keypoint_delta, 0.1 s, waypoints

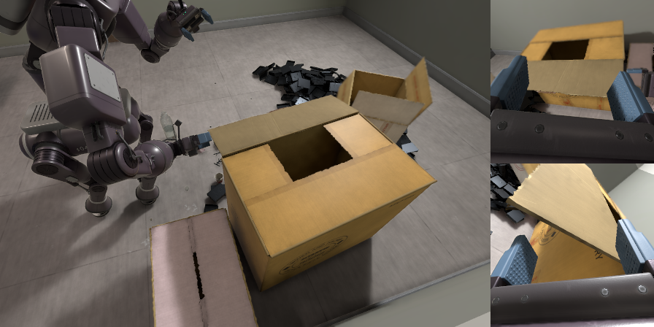R -164 726 700, 92 0 39, 22 -84 -50, 94. L -181 395 1000, 63 7 -78, -73 40 -55, 94. Camera 1254, 0 79 62, 100 0 0

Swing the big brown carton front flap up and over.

R513498507501500500502502497 L500499500499500500500503501
